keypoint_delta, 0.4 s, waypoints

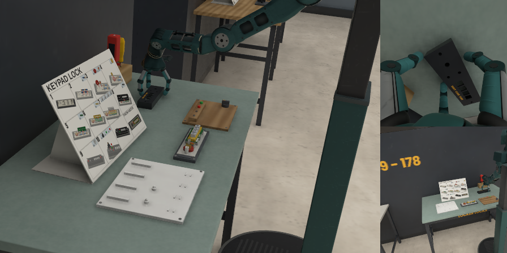R -93 721 1979, 0 100 0, 32 0 -95, 93, tips 0 -55 153, 47 27 153, -47 27 153. Base. Camera 744, 4 40 91, 100 -9 0

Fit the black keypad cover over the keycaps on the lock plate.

R500501500504500490496500511t500508500i493496500m507496500 B501500500
